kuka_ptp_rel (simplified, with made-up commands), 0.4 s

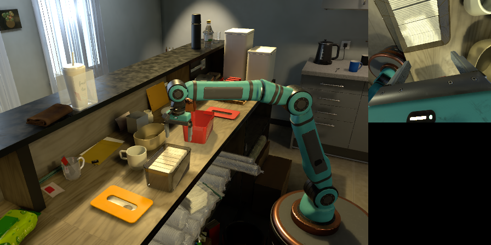R joints -17 18 69 0 93 119, 801 225 140, 0 0 -100, 98 -21 0, 102. Base. Camera 553 1386 774, 17 -89 -43, -98 -18 -2

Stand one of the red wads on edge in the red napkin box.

PTP_REL {A1 6.83, A2 -2.75, A3 3.80, A4 -0.18, A5 -1.25, A6 -9.15}
